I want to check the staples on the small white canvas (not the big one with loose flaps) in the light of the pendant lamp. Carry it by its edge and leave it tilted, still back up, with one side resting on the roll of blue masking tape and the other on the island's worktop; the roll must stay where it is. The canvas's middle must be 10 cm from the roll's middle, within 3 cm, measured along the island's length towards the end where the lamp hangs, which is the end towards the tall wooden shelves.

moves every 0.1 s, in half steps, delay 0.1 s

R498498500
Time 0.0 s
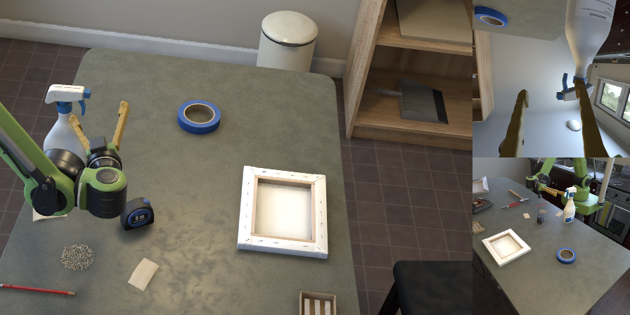C542 R451776580482507598406528481096e368676528

R508498497498498498500
R523500491493496493500
R544504483487494487500
R560504477480492482500
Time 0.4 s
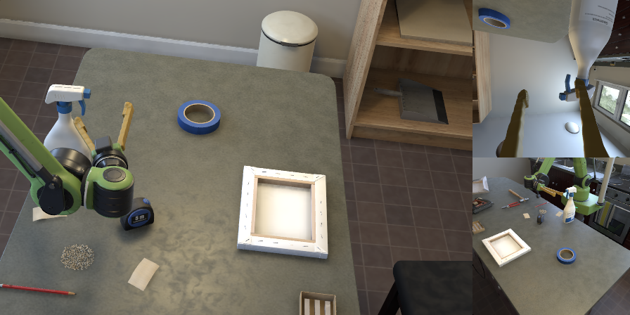C542 R455777579480511597407530478096e369676528

R575510471473490475500
R587516468466486468500
R593520465460484462500
R595524465455482459464
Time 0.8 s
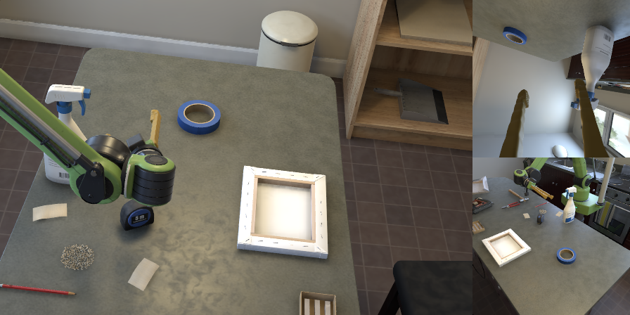C542 R469779573476531592415540465096e372678528

R593526465455482457500
R595530463453482455500
R595534463450482453500
R593534463450480453500
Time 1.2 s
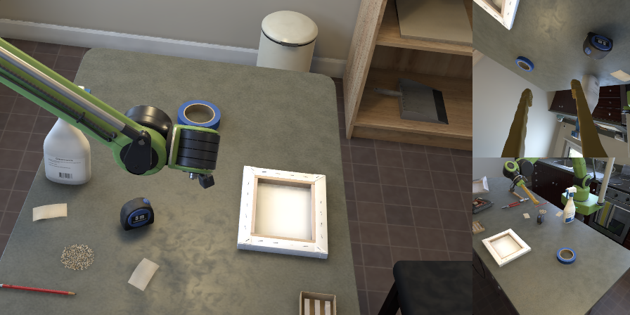C542 R490785565479565573436547439081e376680530

R595536463450480453500
R595536463450482453500
R595538463450482451500
R595542463450482453500
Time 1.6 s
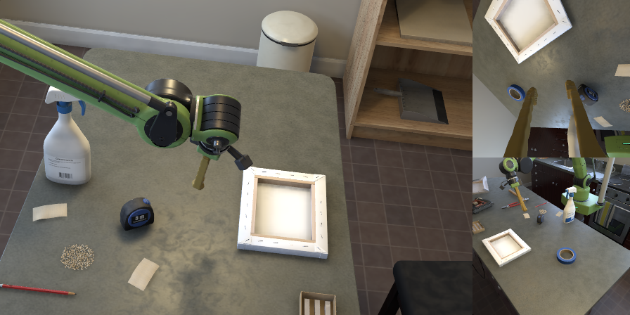C542 R510793558495590543462538416060e380681533

R593544465455482455500
R591546466457484459500
R587548466462486462500
R587552468464486466500
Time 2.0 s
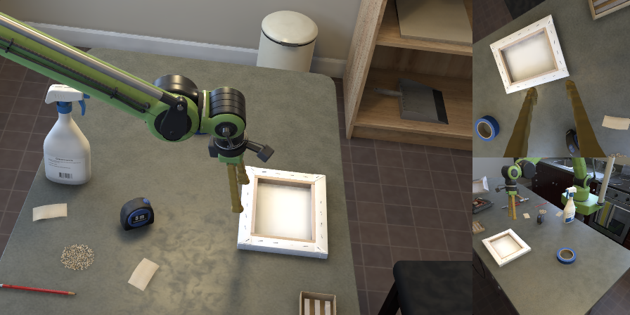C542 R533804549523597510485514402060e384684537

R574552474473490473500
R558548479484494484500
R541538487
R527530491
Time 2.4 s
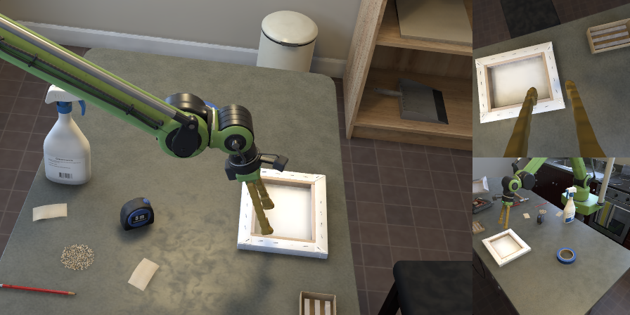C542 R548815543537593497493500400060e394690539

R513518494
hold
hold
hold
hold
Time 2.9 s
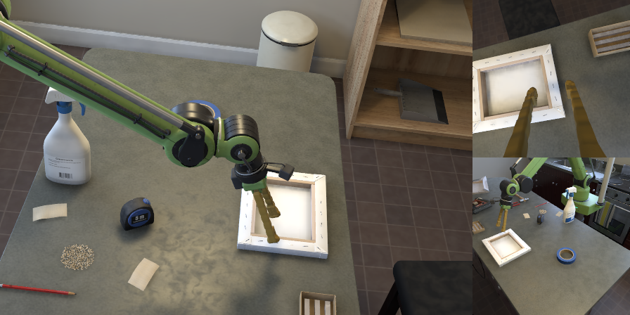C542 R551819542538593497493500400060e398693539

hold
R496494500
hold
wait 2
R508510499
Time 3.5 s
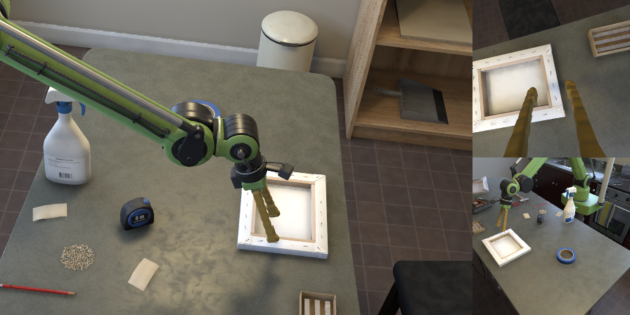C542 R551818542538593497493500400060e398693539

R518522498
R524536497
R522540498500498498500
R520538500
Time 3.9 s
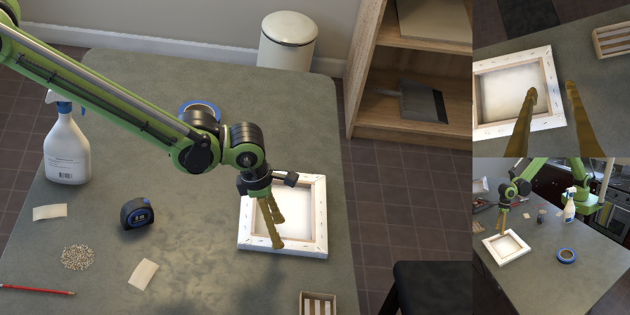C542 R554824542538593497493500400060e402696539

R516532500
R510522499
R504514500
R502506500
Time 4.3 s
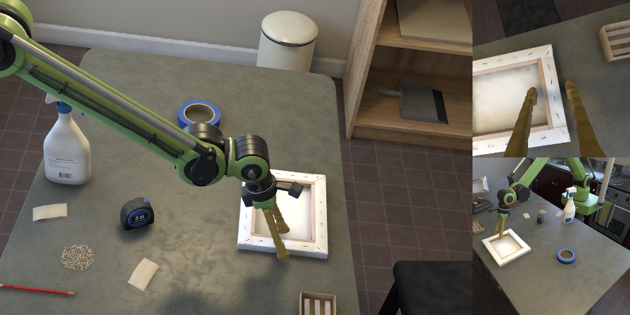C542 R558831542538592497494500400060e407701539

hold
hold
R498496500500500500460
R498498500500500500460
R498498500500500500460
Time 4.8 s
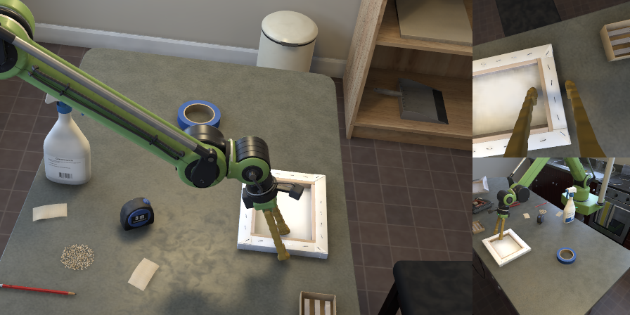C542 R558832542538592497494500400060e408702539

hold
R498496500500500500460
R498496500500500500460
R498496500500500500461
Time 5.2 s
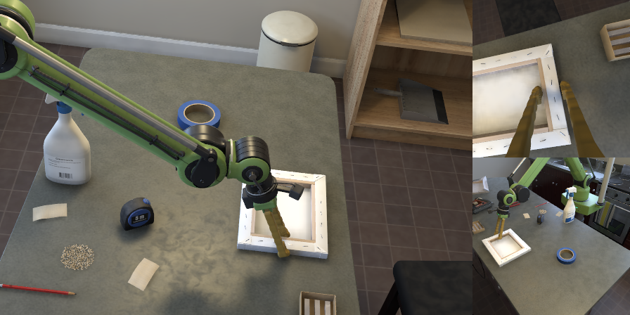C542 R558832542538592498494500400036e408702539

hold
hold
hold
hold
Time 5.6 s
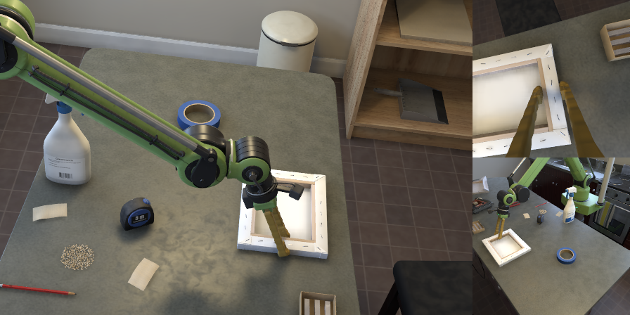C542 R558832542538592498494500400035e408702539

hold
R498480500
R496458502
R491428513
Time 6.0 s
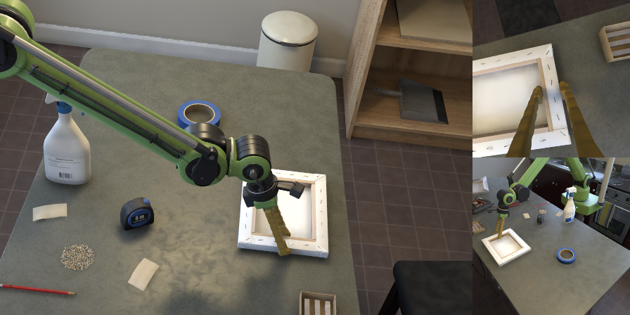C542 R558831542538592497494499400035e408702539

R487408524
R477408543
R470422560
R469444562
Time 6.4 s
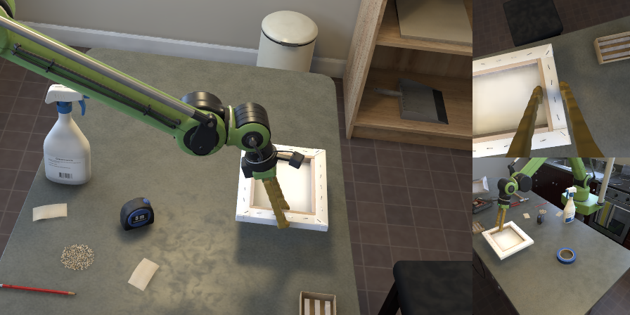C542 R556814547538593497494499400035e400695541

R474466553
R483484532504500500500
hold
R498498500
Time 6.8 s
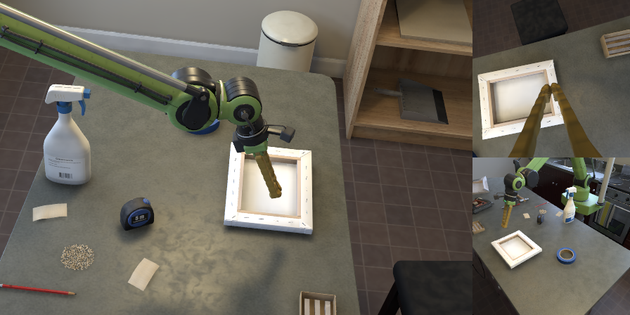C542 R551806558538592498494500400000e394690544

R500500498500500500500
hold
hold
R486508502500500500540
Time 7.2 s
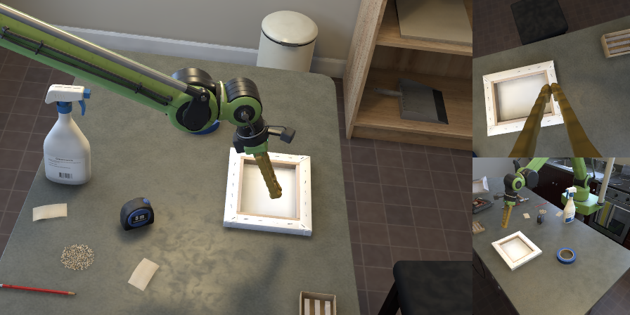C542 R551807557538592498494500400000e394690544

R476522503500500500540
R474538503500500500540
R478546500500500502540
R482542500500500502540
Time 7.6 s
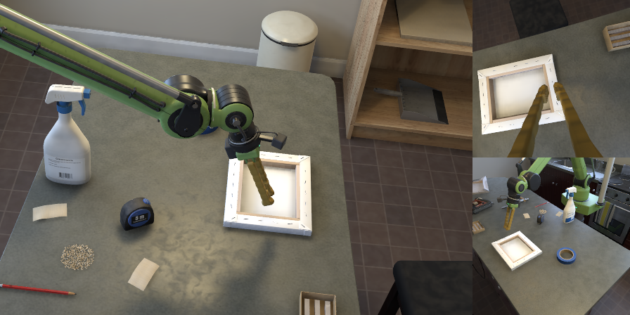C542 R547813558538592498494500400016e393690544

R486528502500500500540
R492512501
R498502500
hold
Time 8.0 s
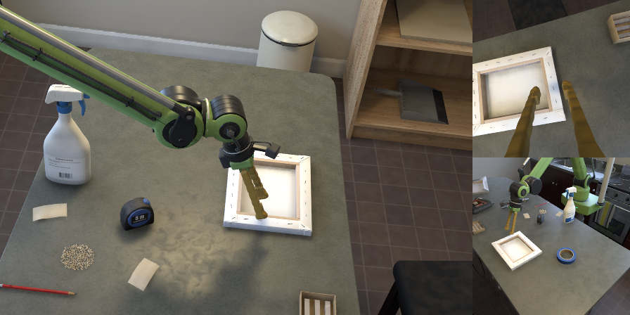C542 R545819558538592498494500400051e394691545

hold
R504510500
R510524501500500502500
R516536500
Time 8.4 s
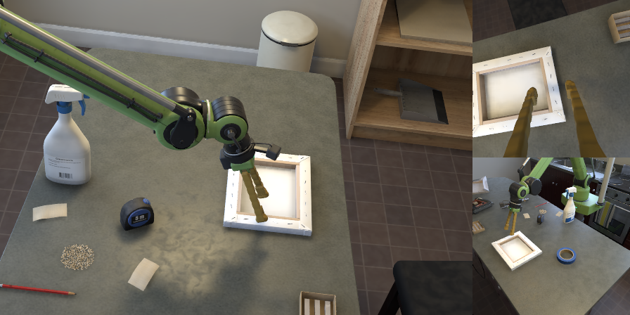C542 R545821558538593498494500400060e395691545

R516538500
R512534501
R510528501
R508520499
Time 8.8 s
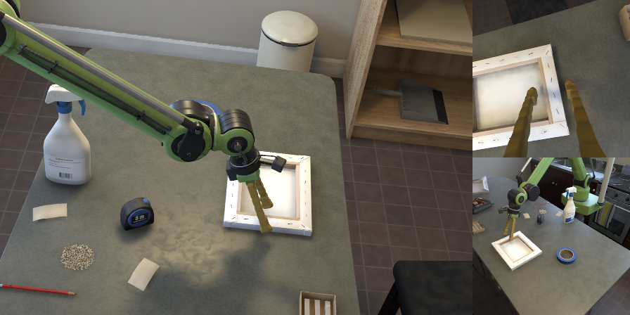C542 R549828558537593498494500400060e401696545

R506514499
hold
hold
R498498500500498500460
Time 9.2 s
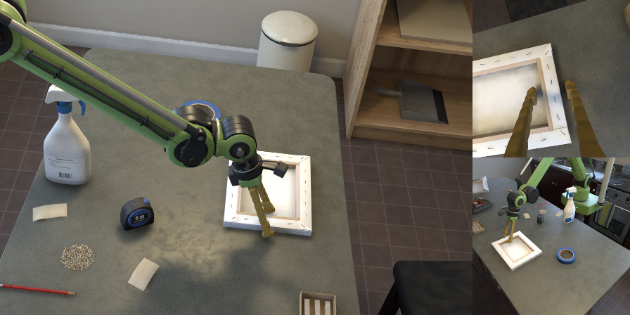C542 R550832558537593498494500400060e404699545

R498498500500498500460
R498498500500500500460
R498496500500500500460
R498496500500500500460
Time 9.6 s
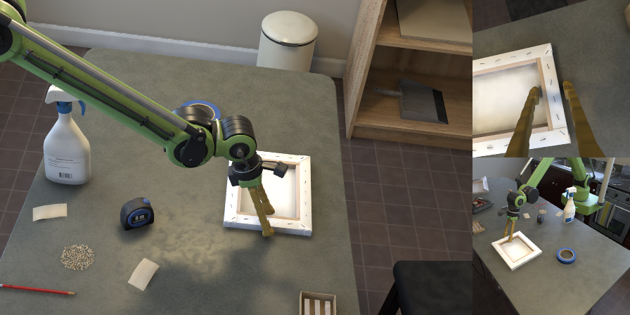C542 R550832558537593498494500400050e404699545

R498496500500500500460
R498496500500500500464
hold
hold
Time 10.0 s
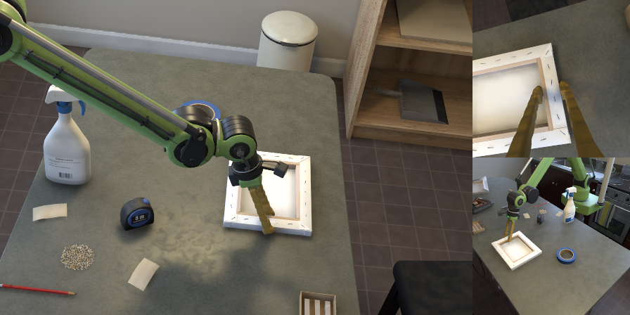C542 R550832558537593498494500400035e404699545

hold
hold
hold
R498480502
R496458504
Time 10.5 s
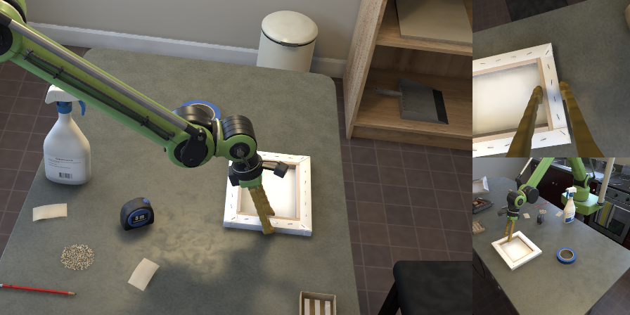C542 R550831558537593498494500400035e404699545

R491428513
R487408524502500498500
R477406543
R470422558
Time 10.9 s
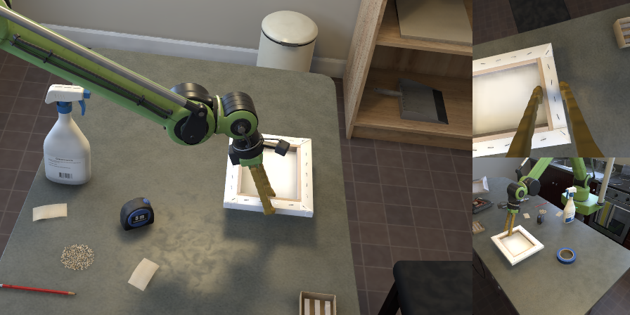C542 R548816562537593497494499400035e398694546

R469446562
R474466553
R483482532
hold
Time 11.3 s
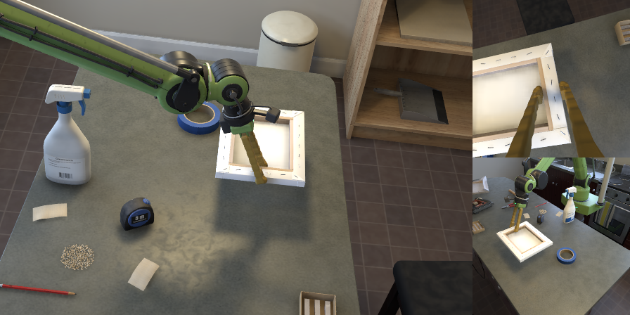C542 R543807573537593497494499400035e390688549

hold
hold
R490496517
R482496534
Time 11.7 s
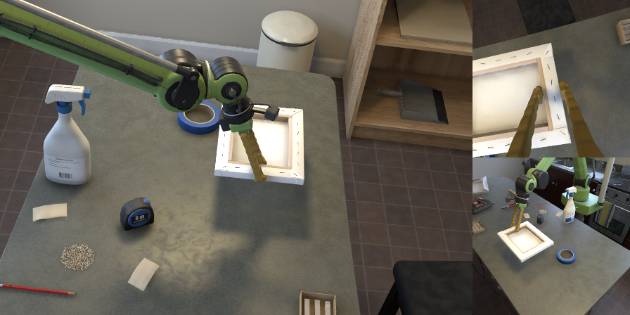C542 R543807574537593497494499400035e389688550

R474496553502500500500
R467496564
R461496579
R455498587
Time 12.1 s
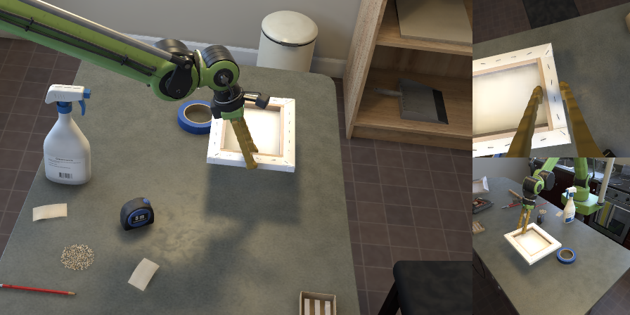C542 R537807586537593497494499400035e387687553

R454500592500500502500
R452500592498500502500
R452500594498500500500
R452502592496500500500
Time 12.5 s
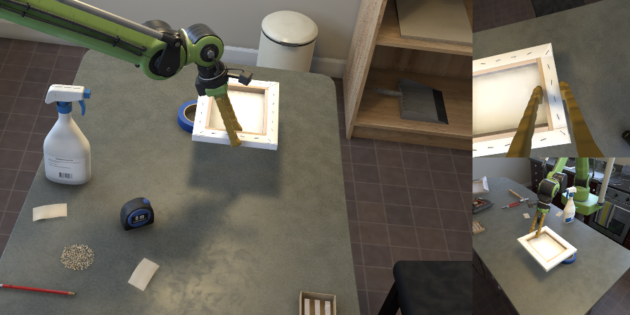C542 R528807605537593495494497400035e383686560

R454506590496500502500
R456510591496500502500
R454514592496500500500
R456518589494500501500
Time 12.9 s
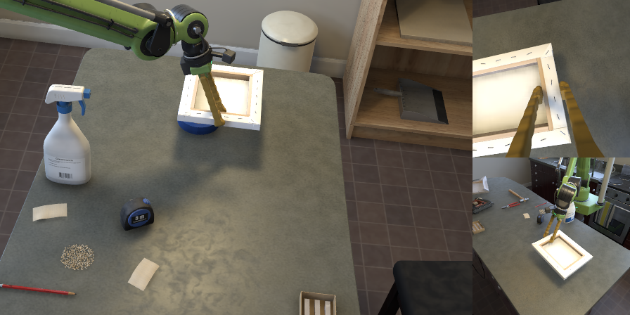C542 R519810624536593490493492401035e382687568

R457524581496500502500
R462528573498500502500
R470530558
R477528545500500500500
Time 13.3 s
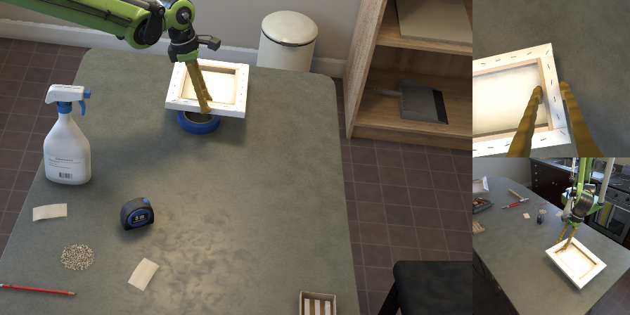C542 R511816641536592485493487401035e382691578

R483522528
R490514517
R495504507
R496500502
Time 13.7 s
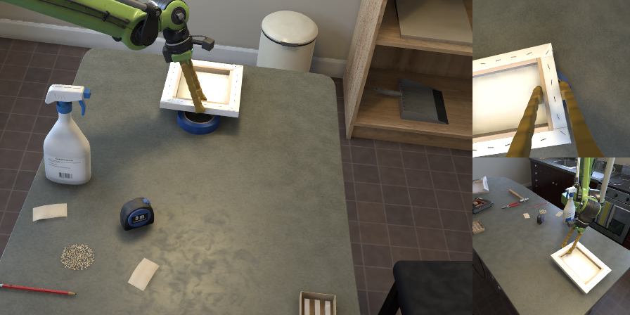C542 R508821646536592485493486401035e383694583

hold
hold
hold
R498500500
R498504500
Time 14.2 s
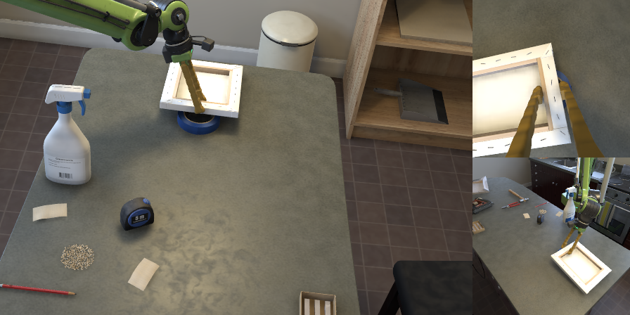C542 R508821646535592485493486401035e383694583

R498508500
R498508500
R498508500
R498496500
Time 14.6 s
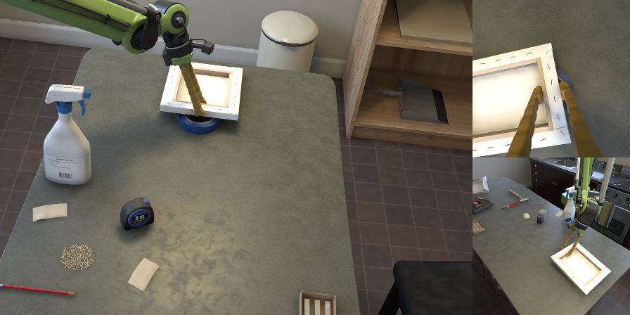C542 R508823646536592485493487401035e384695584

hold
hold
R496496500
hold
hold
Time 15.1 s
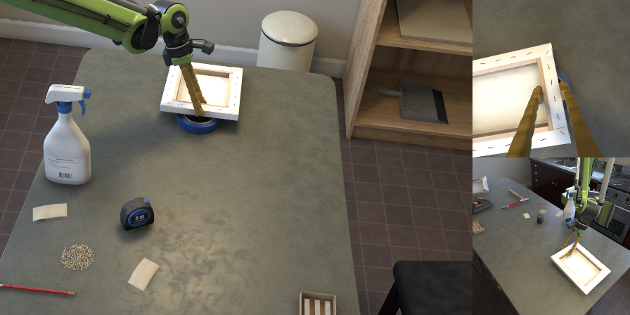C542 R508823646535592485493486401035e384695583

R498496500502500500523
R498498500500500500500
hold
hold
hold
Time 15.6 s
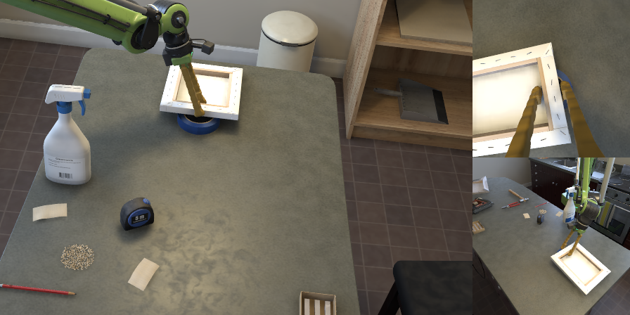C542 R508823646535592484493486401044e384695584

hold
hold
R496484502
R494462505
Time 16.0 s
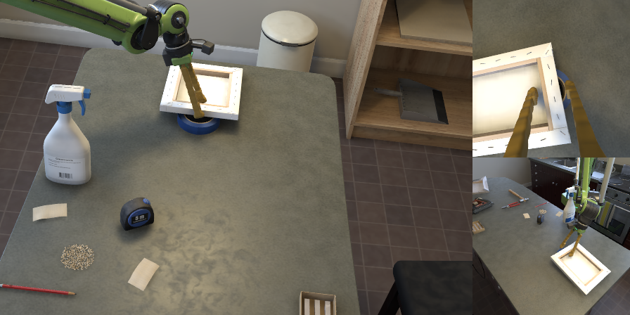C542 R508823646535592485493486401058e384695583

R486434500
R473414491
R457408479
R442414466
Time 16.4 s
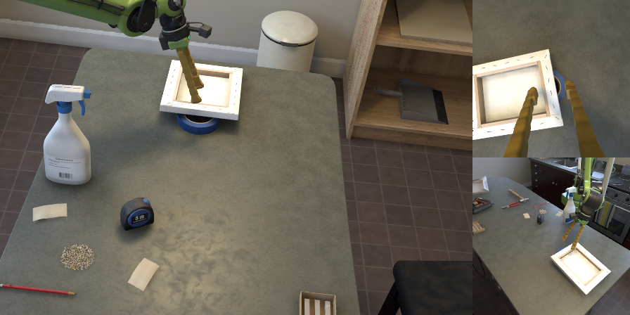C542 R504808645535592485493486401058e378690580

R443434462
R452454467
R470474481498502500500
R485490492
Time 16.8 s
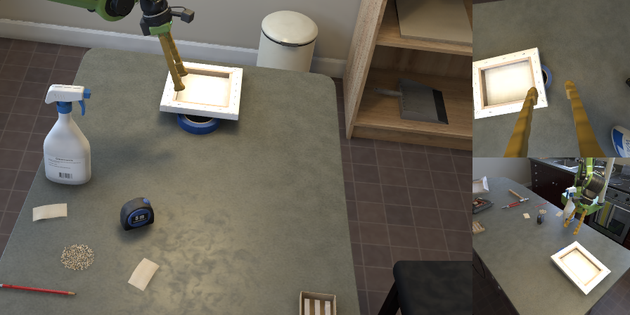C542 R493796638536592485493487401058e366680570

hold
hold
hold
hold
